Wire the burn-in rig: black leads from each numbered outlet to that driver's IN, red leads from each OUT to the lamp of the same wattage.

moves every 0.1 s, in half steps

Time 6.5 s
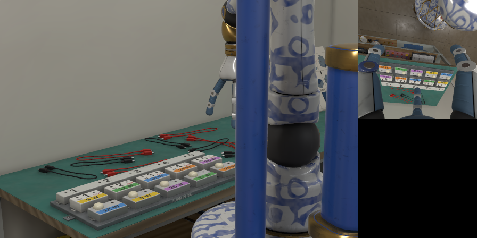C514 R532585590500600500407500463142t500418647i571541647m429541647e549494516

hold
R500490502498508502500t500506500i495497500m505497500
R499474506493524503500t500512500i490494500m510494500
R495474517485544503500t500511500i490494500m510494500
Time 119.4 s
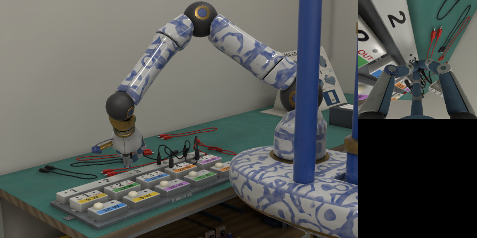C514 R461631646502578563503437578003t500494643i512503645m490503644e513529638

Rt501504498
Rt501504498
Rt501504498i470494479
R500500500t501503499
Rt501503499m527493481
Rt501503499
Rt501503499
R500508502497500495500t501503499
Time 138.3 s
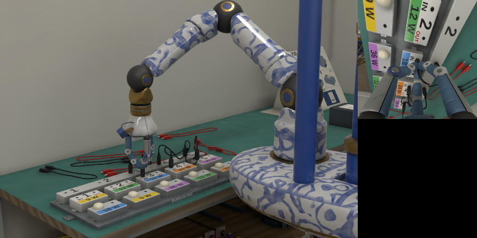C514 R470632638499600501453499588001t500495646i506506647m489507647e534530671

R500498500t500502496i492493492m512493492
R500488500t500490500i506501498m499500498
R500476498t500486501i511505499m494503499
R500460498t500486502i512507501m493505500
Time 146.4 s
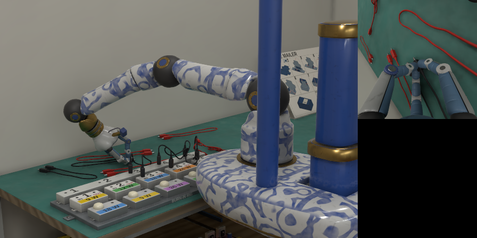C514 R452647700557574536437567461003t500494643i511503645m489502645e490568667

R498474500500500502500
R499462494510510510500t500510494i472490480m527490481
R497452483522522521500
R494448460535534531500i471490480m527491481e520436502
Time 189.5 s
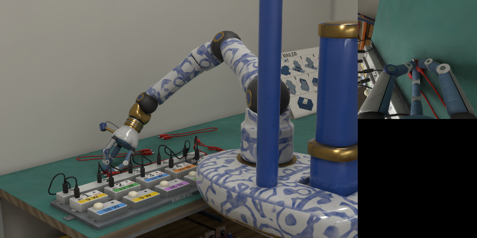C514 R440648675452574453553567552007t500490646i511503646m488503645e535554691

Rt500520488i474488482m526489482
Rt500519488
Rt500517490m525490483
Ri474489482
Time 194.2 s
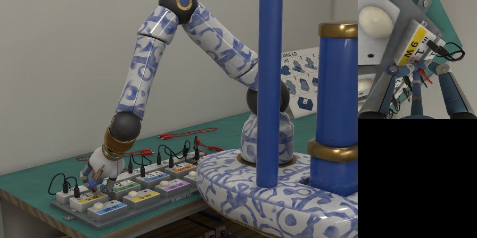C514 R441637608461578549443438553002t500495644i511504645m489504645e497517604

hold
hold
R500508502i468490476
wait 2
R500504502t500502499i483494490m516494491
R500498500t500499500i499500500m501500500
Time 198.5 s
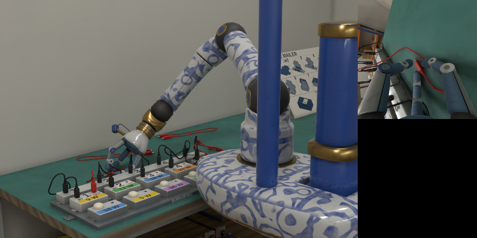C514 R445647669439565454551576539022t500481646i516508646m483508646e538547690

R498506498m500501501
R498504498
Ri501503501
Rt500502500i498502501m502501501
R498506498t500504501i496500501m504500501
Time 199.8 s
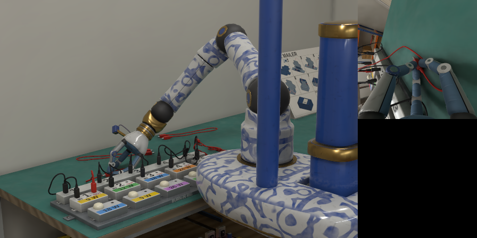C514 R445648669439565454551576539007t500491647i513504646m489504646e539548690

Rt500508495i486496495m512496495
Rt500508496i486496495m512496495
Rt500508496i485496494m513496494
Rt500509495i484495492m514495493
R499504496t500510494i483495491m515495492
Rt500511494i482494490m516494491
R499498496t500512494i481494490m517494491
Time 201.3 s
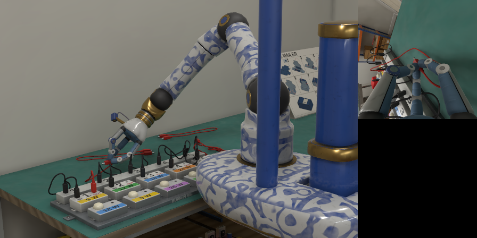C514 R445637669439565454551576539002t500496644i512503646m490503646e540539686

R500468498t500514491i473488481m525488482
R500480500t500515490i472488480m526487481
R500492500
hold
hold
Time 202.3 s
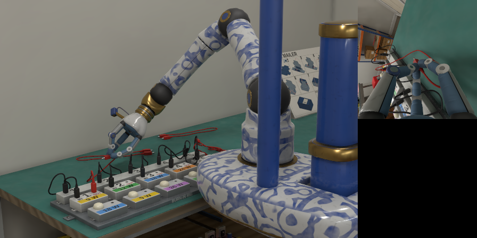C514 R444633669439565454551576539001t500497643i512503646m490503646e540536685

R489500494 B498493500
R485500493 B497492500
R483500493 B497491501
R479498492 B497489501
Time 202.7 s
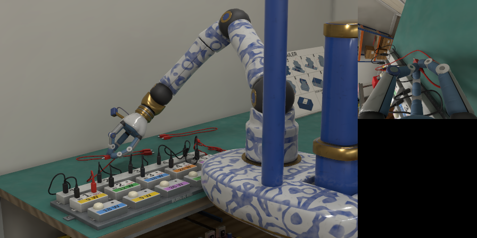C514 R445633669439565454551576539001t500497643i512503646m490503646e541537686

R478498489 B496488500
R477500491 B496487500
R476500489 B496486500
R474498489 B496486501
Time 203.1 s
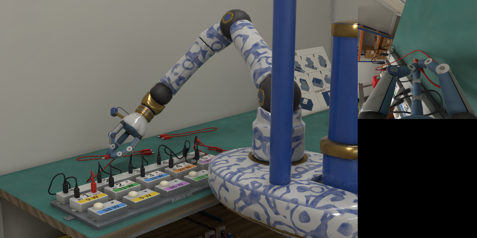C514 R445633669439565454551576539001t500497643i512503646m490503646e542537688

R472498488 B495485501
R470500486 B495484501
R472500486 B495484500
R472500488 B495484500
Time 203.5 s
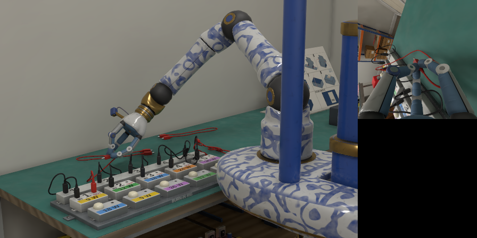C514 R445633669439565454551576539001t500497643i512503646m490503646e543538690

R470500486 B495484500
R472498486 B495484501
R472498488500502500500 B495485501
R472498488t500514491m527488481 B495485501
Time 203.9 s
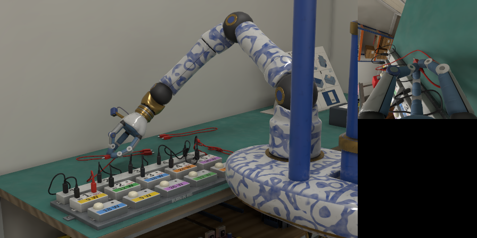C514 R445633669439565454551576539001t500497643i512503646m490503646e544539691

R472500488 B495485500
R474500489 B495486500
R478500489 B496487500
R477500491 B496488501
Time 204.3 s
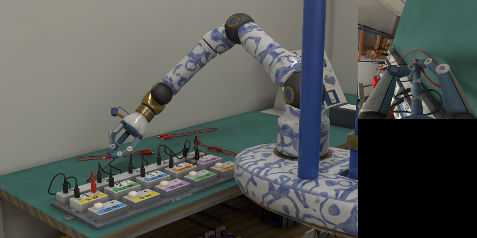C514 R445633669439565454551576539001t500497643i512503646m490503646e546540692

R479500492 B497489501
R483498493 B497490500
R485498493 B497491500
R489500494 B497493500
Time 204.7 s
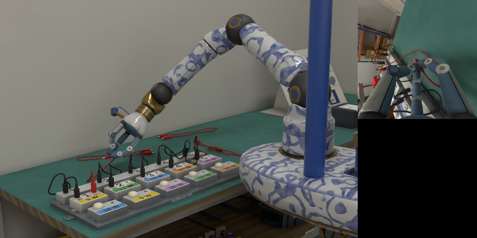C514 R445633669439565454551576539001t500497643i512503646m490503646e546541692

R489500494 B498495500
B499496500
R494498499
R498498500 B500499500
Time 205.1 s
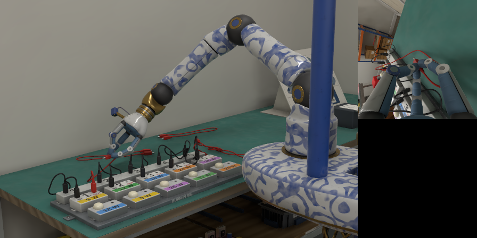C514 R445633669439565454551576539001t500497643i512503646m490503646e547541693

hold
hold
hold
hold
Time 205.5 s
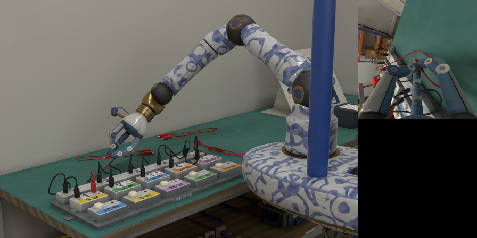C514 R445633669439565454551576539001t500497643i512503646m490503646e547541693

R501476494511494496500
R505452485524488493500
R513438466539478487500
R523436447551468482500
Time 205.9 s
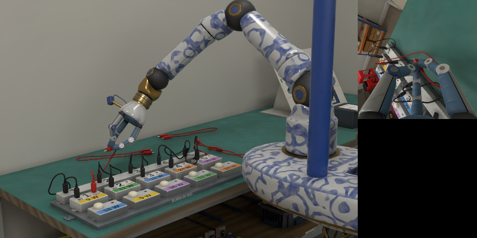C514 R447624665448577462550563560001t500497643i512503646m490503646e544529682

R531442429557458479500
R537454418559450479500
R542468411559444481500
R547480399558438483500
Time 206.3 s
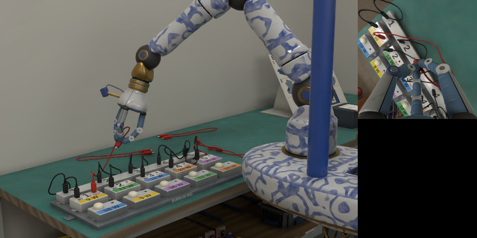C514 R455616651467592480530530590001t500497643i512503646m490503646e542512654

R552490392560432487500
R553500390561430492500
R552510394560434496500
R551522398559436500500
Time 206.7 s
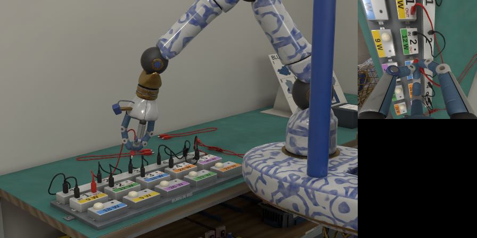C514 R467616627474596512478482596001t500497643i512503646m490503646e546505631

R548534405559442502500e507500404
R541544416556448503500
R531552435551458502500
R522554453543468500500
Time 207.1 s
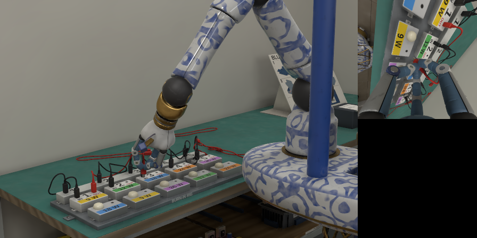C514 R475626612464586537448449569001t500497643i512503646m490503646e546508611

R511548474526480501500
R506536489512490500500
R505520497
R500508498
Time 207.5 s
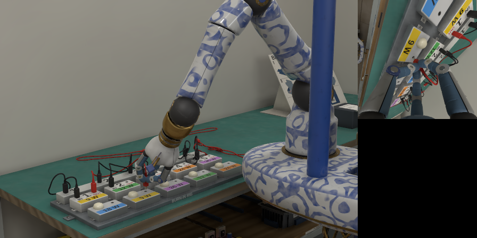C514 R476632609461582542444443560001t500497643i512503646m490503646e542513602

R500502500500500500500
Rt500513492i471489480m527488480
hold
hold
R500500500
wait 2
R499500506504500499500
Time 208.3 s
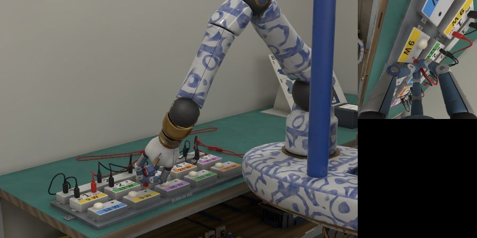C514 R476632609461582542444443560001t500497643i512503646m490503646e542513602

R498500512507500497500
R498504510505500497500
R499506504
R500510500
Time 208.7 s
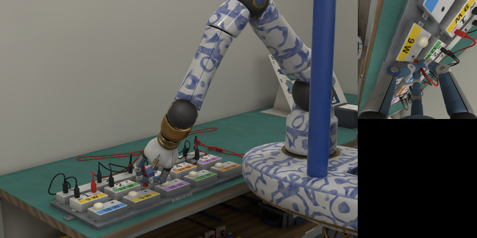C514 R476633611462581544443442558001t500497643i512503646m490503646e541514601

R500512500
R500512500
R500514500
R500518500
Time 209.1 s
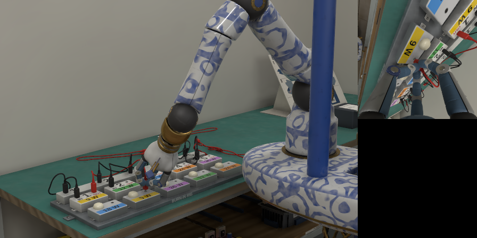C514 R476635611462581544443442558001t500497643i512504646m490504646e540516600

R500518502
R500516502
hold
hold
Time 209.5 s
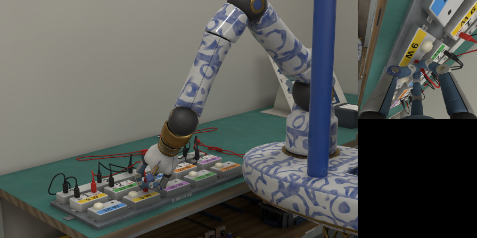C514 R476637611462581544443442558000t500499643i512505646m490504646e539517599

Rt500510494
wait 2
R500504502t500505497i484493491m515493491
R500498500t500500499i499500500m501500500
R503490496t500499500i501500500m499500500
R508480491t500499500i501501500m499501500
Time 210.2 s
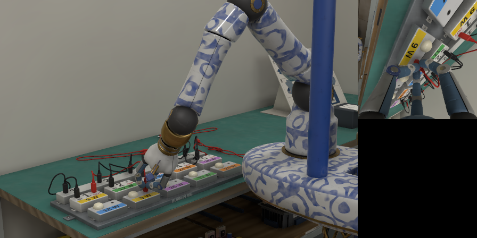C514 R476636611462581544443442558004t500497643i513505647m488504647e539516600

R513466488t500498500i501501499m499501499
R513456488500500498500t500497500i501502499m499502499
R513446498500494490500t500488502i505504500m495504500
R511440515500488480500t500487503i503503500
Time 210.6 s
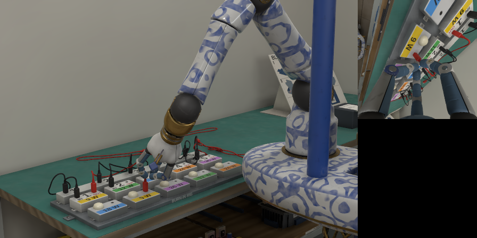C514 R479627609464582544440444557009t500493643i515507646m487506646e545510604

R510444551502482468500t500489503i502503500m497503501
R506454583502478462500t500494502
R503468607498474459500t500497501m500501500
R503476619498474459500
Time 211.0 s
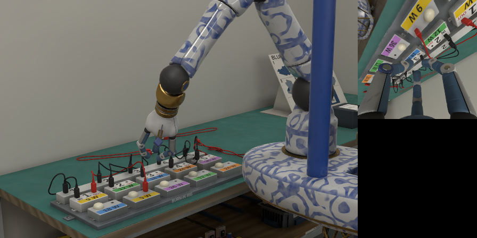C514 R481618624479589539420461546022t500482646i517510646m484509647e548505619

R502484625498474461500t500499500
R502488625495474462500
R502490623493474464500
R501490618491474465500
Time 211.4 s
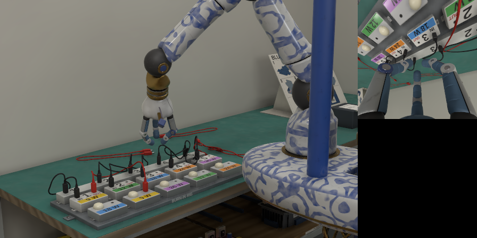C514 R481615650498594534405487530022t500481646i517510646m484509646e546505633

R498492610490474469500
R498494600491476472500
R500492582493478476500
R501492567492482478500
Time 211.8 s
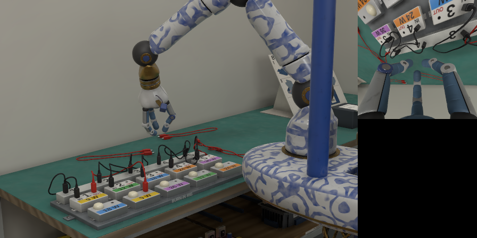C514 R481613671513595528401509513022t500481646i517510646m484509646e541510644

R500490549491484482500
R499490535493488484500
R500492518498492491500
hold
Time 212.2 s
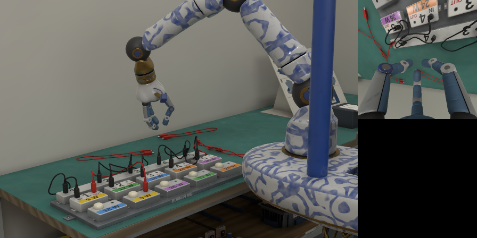C514 R481611679521595524402521503022t500481646i517510646m484509646e539513649

hold
hold
B501501500
B505508500
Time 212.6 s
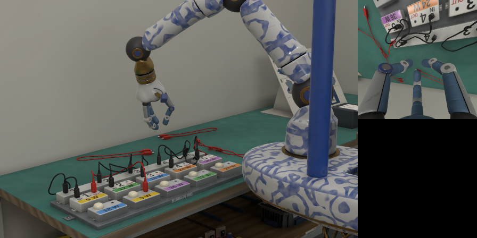C514 R481611679521595525402520503022t500481646i517510646m484509646e538513649

B512521500
B519535499
B523543499
B523542499
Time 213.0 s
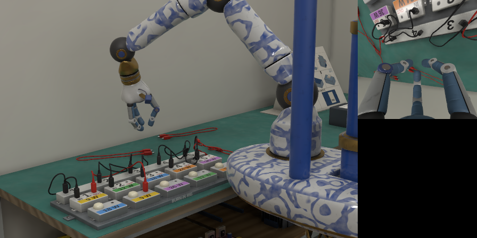C514 R467611675520595525402520503022t500481646i517510646m484509646e524513646

B519534500
B513522500
hold
hold
